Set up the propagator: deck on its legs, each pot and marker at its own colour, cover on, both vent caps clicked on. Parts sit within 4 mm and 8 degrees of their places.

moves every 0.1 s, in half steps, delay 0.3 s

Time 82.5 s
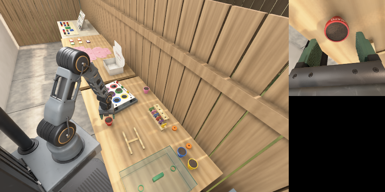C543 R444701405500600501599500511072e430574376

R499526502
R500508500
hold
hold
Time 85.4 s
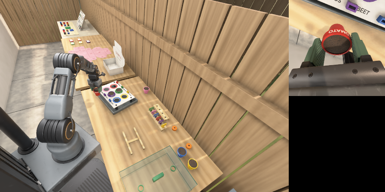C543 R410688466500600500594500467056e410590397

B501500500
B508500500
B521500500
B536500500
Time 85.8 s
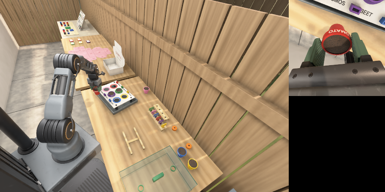C543 R410688466500600500594500466056e410589397

B548500500
B555500500
B557500501
B556500501
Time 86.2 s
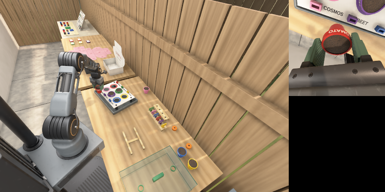C543 R416688475500600501594500466056e418589408

B551500501
B541500500
B528500500
B513500500
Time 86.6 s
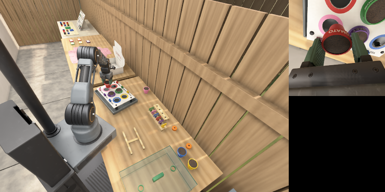C543 R431688495500600500594500467056e432589428

hold
hold
R501516498 B500500500
R503534499
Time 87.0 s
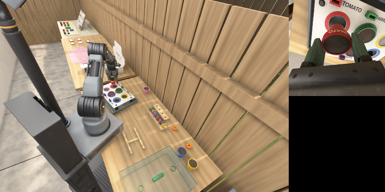C543 R437688504500600500594500467056e437590434

R501544498
R499546497
R501544498
R502538501
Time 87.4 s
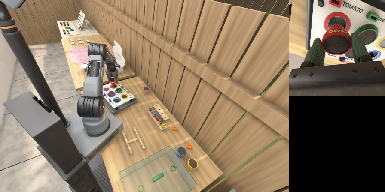C543 R437693503500600500594500467056e437592436

R500534500
R500528500
R500516500
hold
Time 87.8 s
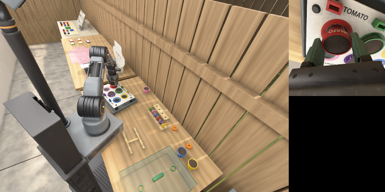C543 R437702503500600500594500467056e437598439

hold
R500500500500500500516
hold
hold
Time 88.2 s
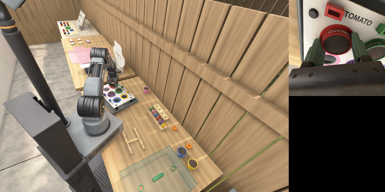C543 R437705503500600501594500467056e437599440

hold
hold
hold
R501496498
R508478498
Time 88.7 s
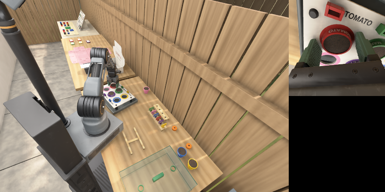C543 R437705503500600501594500467072e437599440

R523460500500502500500
R561458499500508500500
R598470496500514500500
R621482496500516500500
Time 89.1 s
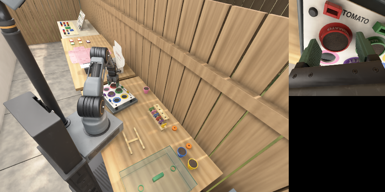C543 R439701503500600501594500466072e438596438

R629490496500516500500
R630498497500516500500
R631500495500516500500
R631502495498516499500
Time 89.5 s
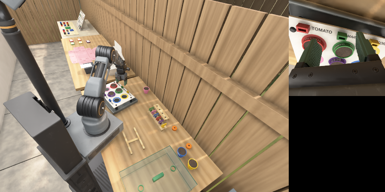C543 R464696503500600501590501456072e450595436

R631502495498516499500
R629506496501516498500
R621510496501516498500
R593516497500512500500
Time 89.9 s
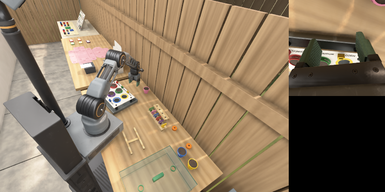C543 R493696502499600500584500445072e465602436

R561522499500506500500
R528516500501502498500
hold
hold
